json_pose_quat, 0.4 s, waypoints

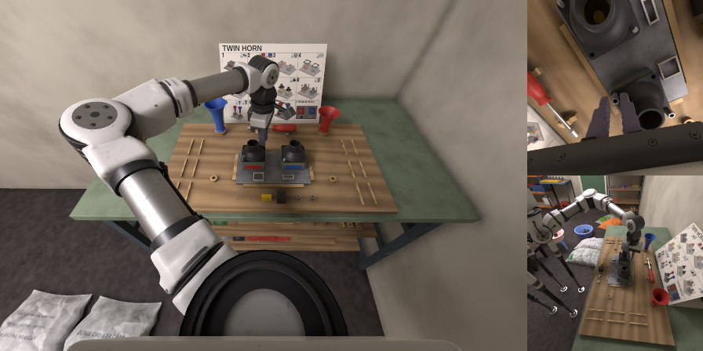R 754 2 963, 0 0 -100, -96 26 0, 16. Base. Head 0 52. Camera 245 0 1424, 61 0 -79, 0 -100 0
{"arm": {"position": [0.754, 0.002, 0.963], "rotation": [0.000, 0.607, -0.795, 0.001], "gripper": 0.016}, "base": [0.000, 0.000, 0.000], "head": [0.001, 0.914]}

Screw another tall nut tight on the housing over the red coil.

{"arm": {"position": [0.754, 0.001, 0.961], "rotation": [0.000, 0.721, -0.693, 0.001], "gripper": 0.007}}
